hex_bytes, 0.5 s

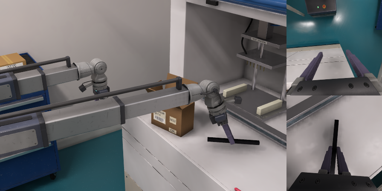R 335 748 1098, 42 90 -6, -14 0 -99, 15. L -206 771 1354, 0 100 0, -53 0 85, 80. Camera 792, -1 45 89, 100 2 0

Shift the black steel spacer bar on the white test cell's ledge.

852ACB81E66F7FDB5CFED800800800800800800000
